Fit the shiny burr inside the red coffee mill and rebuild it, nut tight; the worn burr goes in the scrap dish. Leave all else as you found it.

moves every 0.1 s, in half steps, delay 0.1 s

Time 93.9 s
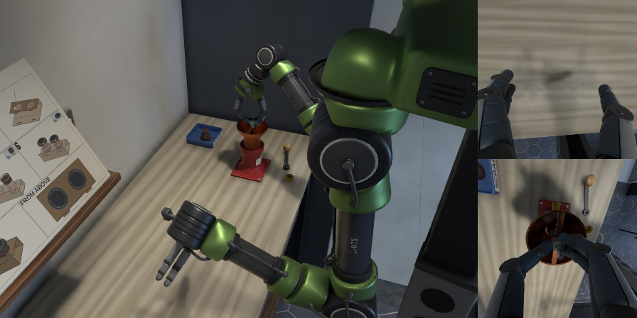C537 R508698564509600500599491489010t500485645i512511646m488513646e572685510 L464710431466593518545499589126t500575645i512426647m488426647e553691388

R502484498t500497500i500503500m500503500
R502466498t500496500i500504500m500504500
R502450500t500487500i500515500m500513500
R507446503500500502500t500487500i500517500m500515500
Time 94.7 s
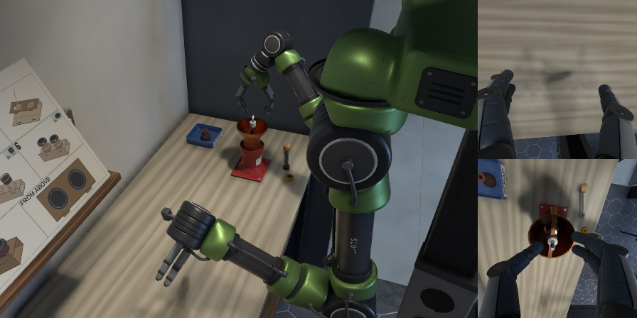C537 R512688567505600503599495490045t500469645i512530646m488530646e571684513 L464710431466593518545499589126t500575645i512426647m488426647e553691388

R569528540528494534500
R569538542530494534500
R572554545524494527500
R576570549519492519500
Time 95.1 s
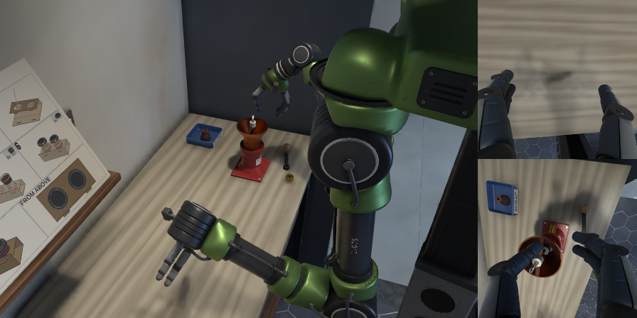C537 R523693574486597519599516494046t500468646i512531646m488531646e585689503 L465710431466593518545499589126t500575645i512426647m488426647e553691388

R574590549512492510500
R570602546505492503500
R556608538498492502500
R545606529494494503500
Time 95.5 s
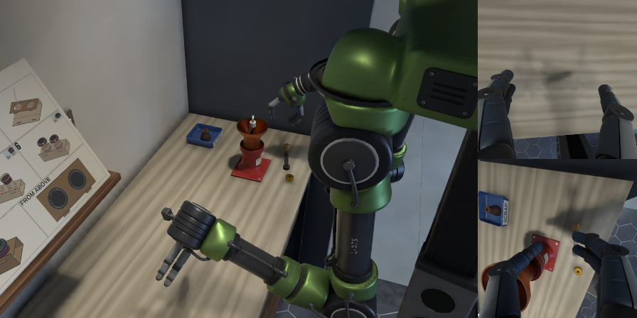C537 R536709583478595524598522500046t500468646i512531646m488531646e593691495 L464710431466593518545499589126t500575645i512426647m488426647e553691388

R529594518494494501500
R520580509
R511558504
R506542499500498500500
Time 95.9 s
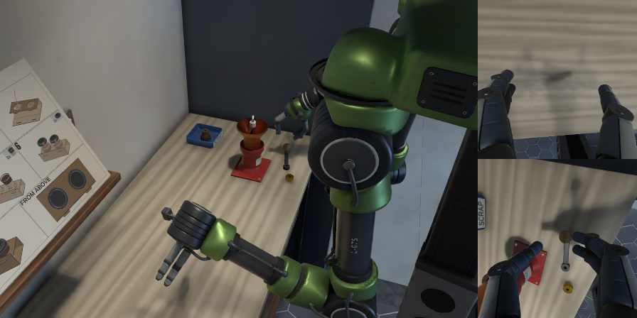C537 R541725586477595520597523503046t500468646i512531646m488531646e595691494 L464710431466593518545499589126t500575645i512426647m488426647e553691388

R502522500
hold
hold
hold
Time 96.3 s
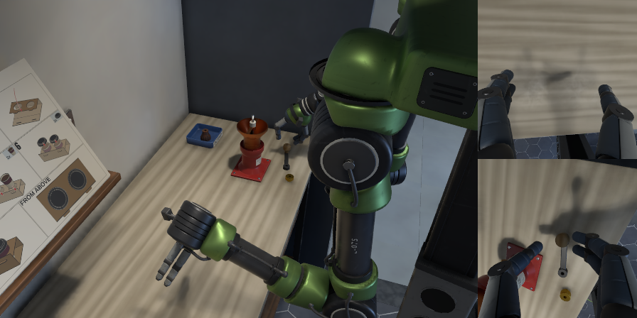C537 R541730586477595520597523503046t500468646i512531646m488531646e595692494 L464710431466593518545499589126t500575645i512426647m488426647e553691388

R499516496t500505500i500496500m500496500
R499532496m500495500
R499542496t500505500i500496500
R500538498t500506500i500496500m500495500
R502530498t500505500i500496500m500495500
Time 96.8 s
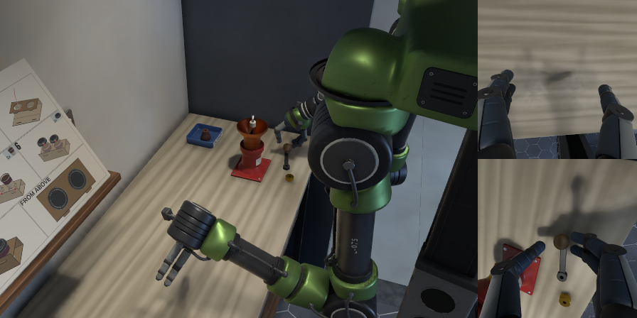C537 R541734586477595520597523503037t500473646i512527646m488527646e595692493 L464710431466593518545499589126t500575645i512426647m488426647e553691388

R502520498t500506500i500496500m500495500
Rt500506500i500496500m500495500
Rt500505500i500496500m500495500
Rt500506500i500496500m500495500
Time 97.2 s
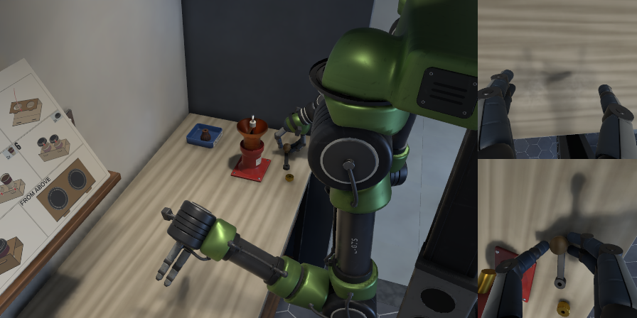C537 R541739586477595520597523503026t500480646i512523646m488521646e595692493 L464710431466593518545499589126t500575645i512426647m488426647e553691388

Rt500501500i500496501m500501500
Rt500502499i500501500m500499499
Rt500515494i500490497m500488496
Rt500528485i500480491m500477491
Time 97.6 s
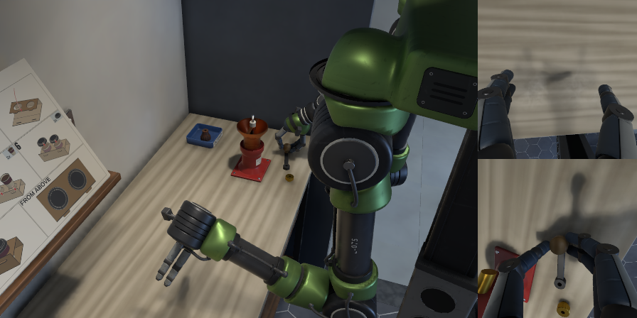C537 R541739586477595520597523503022t500482646i512521647m488520647e595692493 L464710431466593518545499589126t500575645i512426647m488426647e553691388

Rt500527486i500479492m500477491
Ri500479492m500477491
Rt500524488
hold
R500496500
R500484500
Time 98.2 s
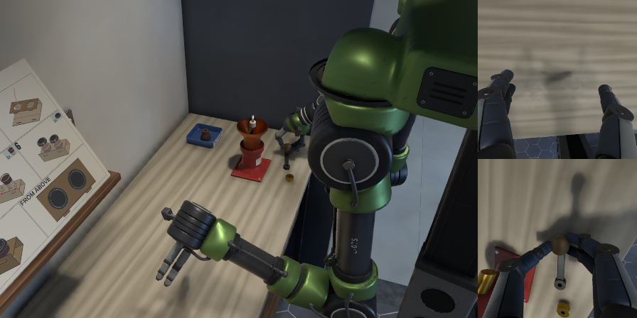C537 R541739586477595520597523503017t500486644i512520646m488520646e595692493 L464710431466593518545499589126t500575645i512426647m488426647e553691388

R500466500
R500442498
R497418496
R491398497t500527485i500476489m500473488
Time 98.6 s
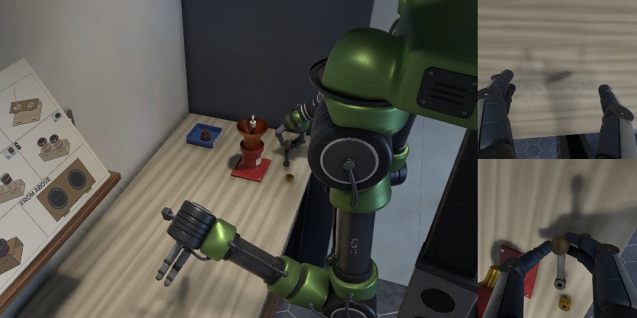C537 R540734586477595520597523503017t500486644i512520646m488520646e595692493 L464710431466593518545499589126t500575645i512426647m488426647e553691388

R483384497502500500500t500530483i500473488m500471487
R475378498t500533480i500470486m500468485
R469376497
R461378496
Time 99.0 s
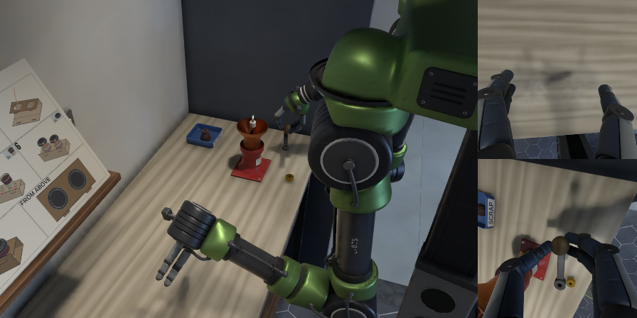C537 R538715586477595521597523504017t500486644i512519646m488519646e594691496 L464710431466593518545499589126t500575645i512426647m488426647e553691388

R453382495502500500500i500471486
R443386495
R436390494502500502500
R430400493
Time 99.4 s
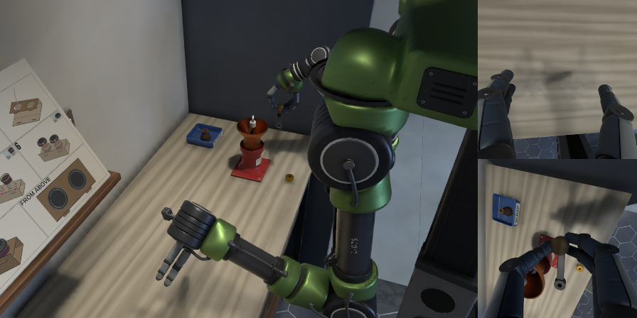C537 R530695586477595522597522504017t500486644i512519646m488519646e589689506 L464710431466593518545499589126t500575645i512426647m488426647e553691388

R428414495
R432436494
R439458495502500500500
R453488495
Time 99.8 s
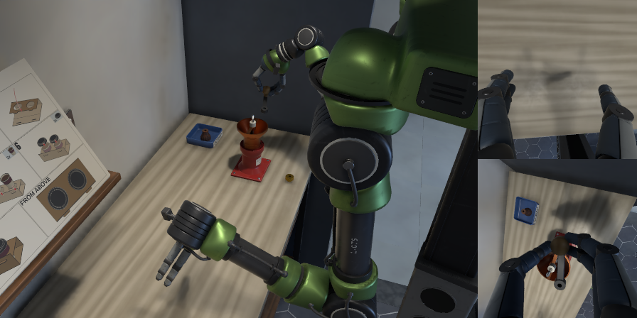C537 R517679585477595523597523504017t500486644i512519646m488519646e580685515 L464710431466593518545499589126t500575645i512426647m488426647e553691388

R467510495
R483522497
R493524497
hold
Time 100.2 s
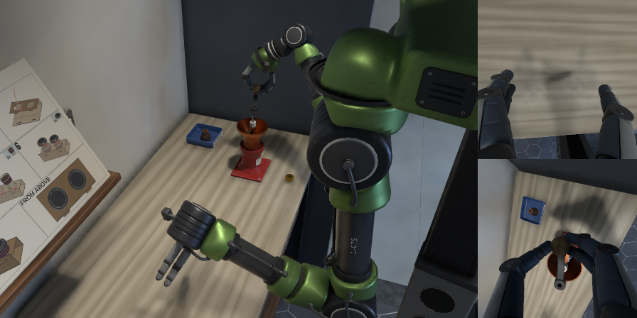C537 R510679585477595523597522504017t500486644i512519646m488519646e577684516 L464710431466593518545499589126t500575645i512426647m488426647e553691388

hold
R502500498
hold
hold
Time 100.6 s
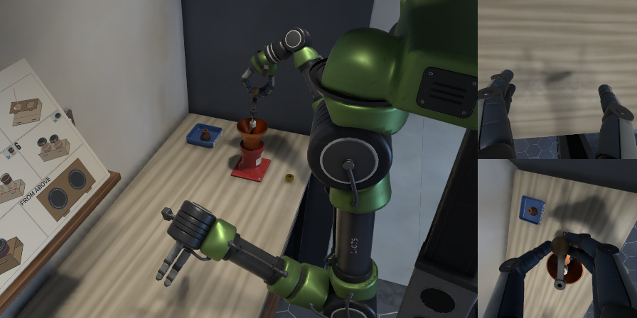C537 R510681585477594523597523504017t500486644i512519646m488519646e578685515 L464710431466593518545499589126t500575645i512426647m488426647e553691388

hold
R500498498500500498500
R498500498499500496500t500532481i500470485m500468484
R498504498
R500508500
R502512500500500498500
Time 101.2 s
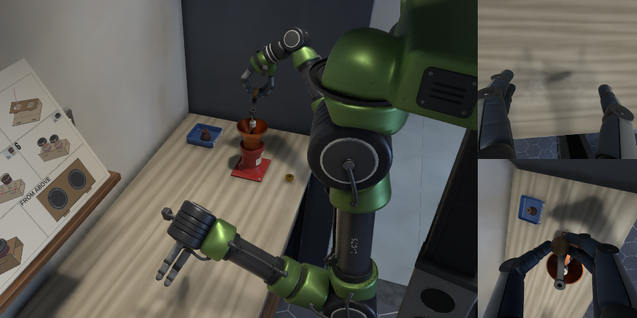C537 R509682585478595523598521504017t500486644i512519646m488519646e577684515 L464710431466593518545499589126t500575645i512426647m488426647e553691388

R502512500
R502512500
R502510500
R502510500
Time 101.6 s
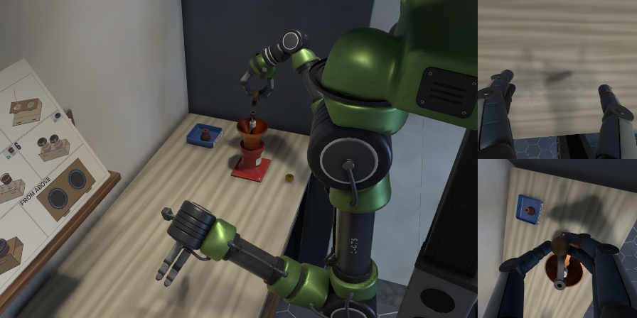C537 R509684585479595523598520504017t500486644i512519646m488519646e577685515 L464710431466593518545499589126t500575645i512426647m488426647e553691388

R502512500
R502512500
R502512498
R502512498
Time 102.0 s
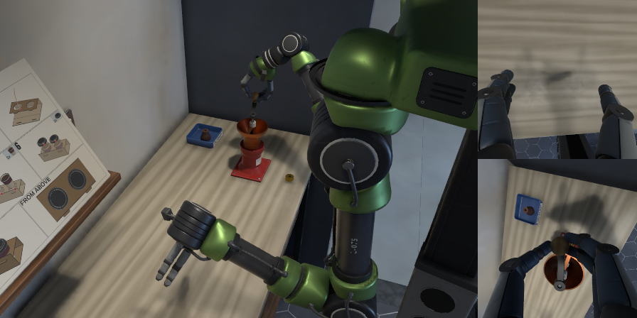C537 R509687586479595523598520504017t500486644i512519646m488519646e578685514 L464710431466593518545499589126t500575645i512426647m488426647e553691388

R502512498
R502512500
R502510500
R502506500
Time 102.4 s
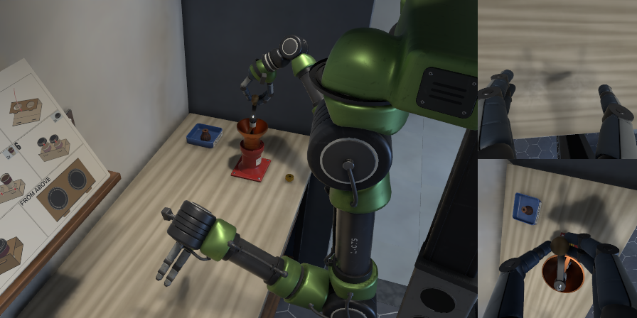C537 R510689585479595523598520504017t500486644i512519646m488519646e579686513 L464710431466593518545499589126t500575645i512426647m488426647e553691388

hold
hold
hold
R502500500t500517493i500484494m500483494
Rt500501500i500499500m500499500
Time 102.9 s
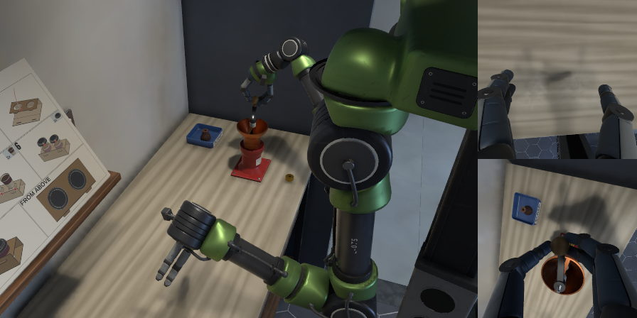C537 R510690585479595523598520504017t500486644i512519646m488519646e579686512 L464710431466593518545499589126t500575645i512426647m488426647e553691388

Rt500499500i500501500m500501500
Rt500498500i500503500m500503500
Rt500497499i500503499m500503499
Rt500490500i500508500m500507500
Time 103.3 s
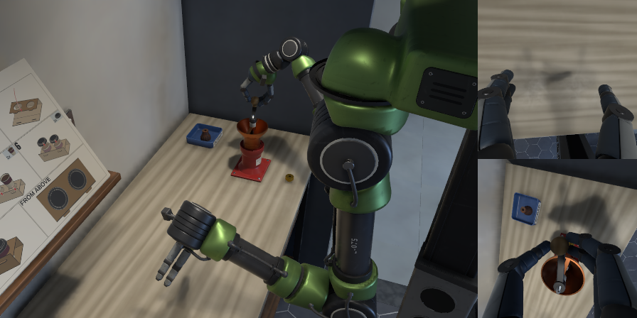C537 R510690586479595523598520504023t500482645i512522646m488522647e579686512 L464710431466593518545499589126t500575645i512426647m488426647e553691388

Rt500484500i500510500m500512500
R502496498t500488501i500507501m500508501
R502484498m500504500
R502468498t500499500
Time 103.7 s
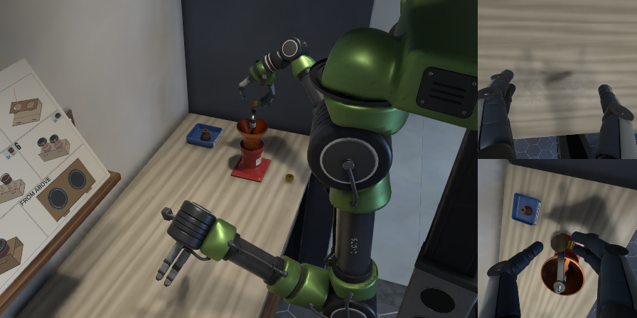C537 R510690586479595523598520504046t500468645i512530646m488532647e579686512 L464710431466593518545499589126t500575645i512426647m488426647e553691388

R503452495m500499500
R506448489500502502500
R522460472498504502500
R539476453498506502500
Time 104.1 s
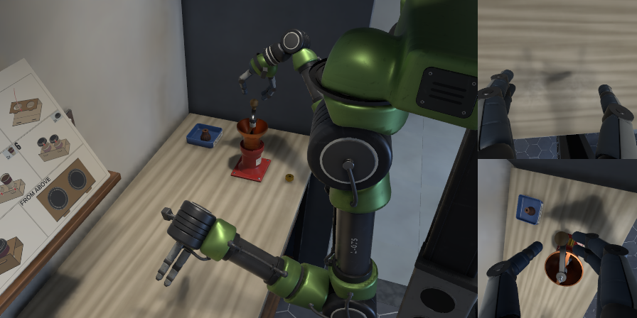C537 R510683585479595523598521503046t500468645i512531647m488531647e578685515 L464710431466593518545499589126t500575645i512426647m488426647e553691388

R558500432498510502500
R570522416499514504500
R577546407497518505500
R577562407497520505500
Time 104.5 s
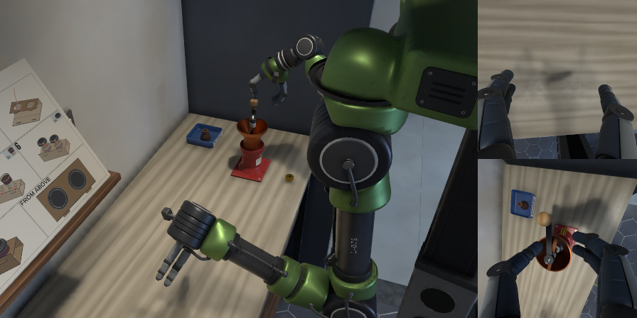C537 R520683573478595524597523497046t500468645i512531647m488531647e584689506 L464710431466593518545499589126t500575645i512426647m488426647e553691388

R572578414495522505500
R567588421495522505500
R558600432490522498500
R550604442482520491500
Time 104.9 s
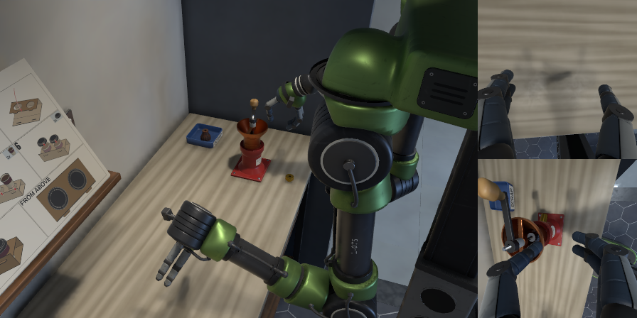C537 R532697558479595524595526483046t500468645i512531647m488531647e599692482 L464710431466593518545499589126t500575645i512426647m488426647e553691388

R537604454477520481500
R527602465472518476500
R519600477471516472500
R514596484471514472500
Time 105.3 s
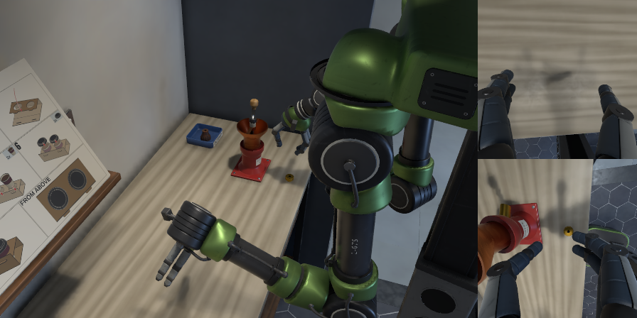C537 R538716550491599512594512469046t500468645i512531647m488531647e607691471 L464710431466593518545499589126t500575645i512426647m488426647e553691388

R511584490478512477500
R507570493486508486500
R503550495493506493500
R502534498497504496500
